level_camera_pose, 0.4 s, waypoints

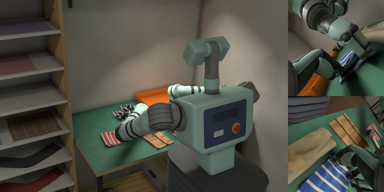R 198 983 1639, 35 90 27, -70 44 -56, 0, tips 13 47 102, 18 57 105, 3 56 104. L 149 982 1702, 42 85 33, -67 53 -52, 0, tips 12 -26 104, 19 -36 103, 4 -36 104. Base. Camera 1013, 1 44 90, 100 -2 0
R550746660535590527430544444000t500500500i500500500m500500500 L537746675542585533433553448000t500500500i500500500m500500500 B500500500

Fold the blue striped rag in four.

R548747659536589528430546445000t502510496i499491498m500499499 L536747674542585533434553448000t502486495i497507496m500502499
